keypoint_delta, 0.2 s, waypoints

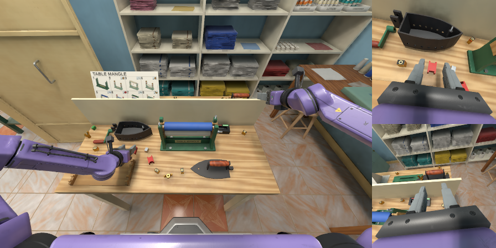R 349 380 477, -9 57 82, 99 0 11, 38. L -297 624 357, 3 64 76, 100 0 -3, 46. Base. Head 0 50. Camera 705, 0 77 64, 100 0 0

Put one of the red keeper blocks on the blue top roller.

R500499501500502499500503498 L501548526498500500498500500 B500500500
